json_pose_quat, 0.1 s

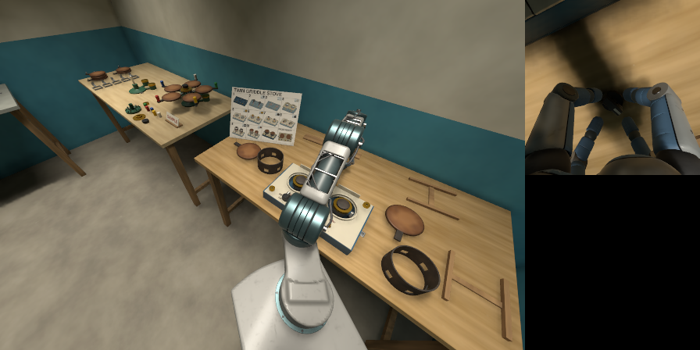R 532 -452 40, 0 0 -100, 81 -58 0, 52, tips 0 -35 157, 36 0 158, 0 36 157, -36 0 157. Base. Head -19 48. Camera 14 137 718, 63 -22 -74, -32 -95 0
{"arm": {"position": [0.532, -0.452, 0.040], "rotation": [0.002, -0.889, -0.458, -0.001], "gripper": 0.052, "thumb": [0.000, -0.035, 0.157], "index": [0.036, 0.000, 0.158], "middle": [0.000, 0.036, 0.157], "ring": [-0.036, 0.000, 0.157]}, "base": [0.000, 0.000, 0.000], "head": [-0.330, 0.835]}

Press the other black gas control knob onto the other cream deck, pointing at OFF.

{"arm": {"position": [0.532, -0.452, 0.028], "rotation": [0.002, -0.887, -0.462, -0.001], "gripper": 0.034, "thumb": [0.000, -0.023, 0.157], "index": [0.024, 0.000, 0.158], "middle": [0.000, 0.025, 0.157], "ring": [-0.024, 0.000, 0.157]}, "head": [-0.332, 0.835]}
